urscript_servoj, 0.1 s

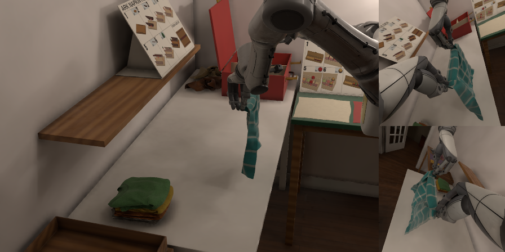R joints 64 59 -50 135 78 -64 21, 516 -64 311, 3 5 -100, 38 92 6, 0, tips 18 46 134, 26 57 134, 7 55 137, -11 51 131. L joints 131 68 -147 137 17 -10 94, 497 118 311, 4 -4 -100, -60 80 -6, 0, tips 17 -44 134, 27 -56 136, 6 -52 135, -11 -51 131. Torso joints 745. Base. Camera 125 1362 888, 37 -82 -45, -92 -39 -4
servoj([1.1185, 1.0264, -0.8725, 2.3564, 1.3588, -1.1164, 0.3695]) # right
rq_move(255) # right
set_thumb([0.018, 0.046, 0.134]) # right
set_index([0.026, 0.057, 0.134]) # right
set_middle([0.007, 0.055, 0.137]) # right
set_ring([-0.011, 0.051, 0.131]) # right
servoj([2.2921, 1.1847, -2.5663, 2.3908, 0.2921, -0.1720, 1.6380]) # left
rq_move(255) # left
set_thumb([0.017, -0.044, 0.134]) # left
set_index([0.027, -0.056, 0.136]) # left
set_middle([0.006, -0.052, 0.135]) # left
set_ring([-0.011, -0.051, 0.131]) # left
set_torso([0.745])
set_base([0.000, 0.000, 0.0000])

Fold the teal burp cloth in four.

servoj([1.1241, 1.0326, -0.8663, 2.3676, 1.3726, -1.1216, 0.3792]) # right
set_thumb([0.023, 0.085, 0.111]) # right
set_index([0.020, 0.037, 0.125]) # right
set_middle([0.005, 0.039, 0.128]) # right
set_ring([-0.011, 0.052, 0.131]) # right
servoj([2.3013, 1.1936, -2.5476, 2.4201, 0.4382, -0.1862, 1.4950]) # left
set_thumb([0.023, -0.084, 0.111]) # left
set_index([0.018, -0.028, 0.122]) # left
set_middle([0.005, -0.040, 0.128]) # left
set_ring([-0.011, -0.052, 0.131]) # left
set_torso([0.744])
set_base([0.000, 0.000, 0.0001])
